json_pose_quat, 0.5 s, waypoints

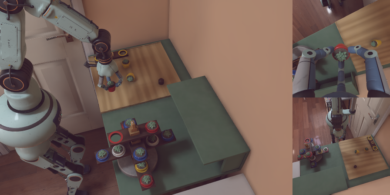R 367 -3 202, 1 2 -100, 69 72 2, 40, tips 0 -29 145, 24 14 145, -24 14 145. Base. Camera 473 -900 1130, 4 65 -76, 99 -11 -4
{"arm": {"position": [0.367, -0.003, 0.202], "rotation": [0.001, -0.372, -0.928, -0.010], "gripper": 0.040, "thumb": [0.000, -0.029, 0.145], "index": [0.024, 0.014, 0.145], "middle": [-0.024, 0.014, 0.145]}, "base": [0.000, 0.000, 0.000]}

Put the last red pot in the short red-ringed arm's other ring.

{"arm": {"position": [0.373, -0.188, 0.253], "rotation": [-0.002, -0.090, -0.996, -0.003], "gripper": 0.025, "thumb": [0.000, -0.001, 0.131], "index": [-0.010, -0.006, 0.123], "middle": [0.011, -0.006, 0.121]}}
